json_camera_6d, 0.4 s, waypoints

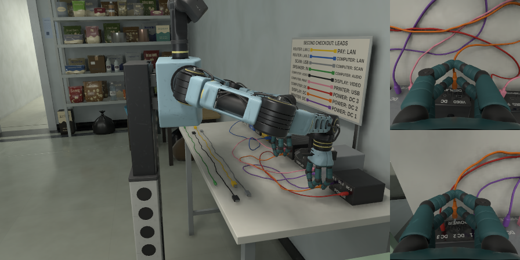R 424 190 1062, -2 96 28, -11 -29 95, 0, tips 19 -4 130, 19 5 132, -19 10 131, -19 -11 130. L 369 99 1325, -2 96 27, -24 -27 93, 0, tips 18 3 131, 19 -6 132, -19 -11 130, -19 10 130. Base. Camera 560, -3 -96 -29
{"right": {"position": [0.424, 0.190, 1.062], "rotation": [-0.994, 0.013, -0.108, -0.107, -0.285, 0.953], "gripper": 0.000, "thumb": [0.019, -0.004, 0.130], "index": [0.019, 0.005, 0.132], "middle": [-0.019, 0.010, 0.131], "ring": [-0.019, -0.011, 0.130]}, "left": {"position": [0.369, 0.099, 1.325], "rotation": [-0.970, 0.045, -0.239, -0.242, -0.272, 0.931], "gripper": 0.000, "thumb": [0.018, 0.003, 0.131], "index": [0.019, -0.006, 0.132], "middle": [-0.019, -0.011, 0.130], "ring": [-0.019, 0.010, 0.130]}, "base": [0.000, 0.000, 0.000]}

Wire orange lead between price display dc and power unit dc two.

{"right": {"position": [0.428, 0.206, 1.066], "rotation": [-0.983, 0.039, -0.179, -0.183, -0.278, 0.943], "gripper": 0.000, "thumb": [0.019, 0.026, 0.108], "index": [0.019, -0.040, 0.090], "middle": [-0.019, -0.032, 0.096], "ring": [-0.019, 0.030, 0.096]}, "left": {"position": [0.380, 0.133, 1.310], "rotation": [-0.981, 0.039, -0.188, -0.191, -0.274, 0.942], "gripper": 0.000, "thumb": [0.018, -0.028, 0.107], "index": [0.019, 0.039, 0.091], "middle": [-0.019, 0.030, 0.096], "ring": [-0.019, -0.032, 0.096]}, "base": [0.000, 0.000, 0.000]}
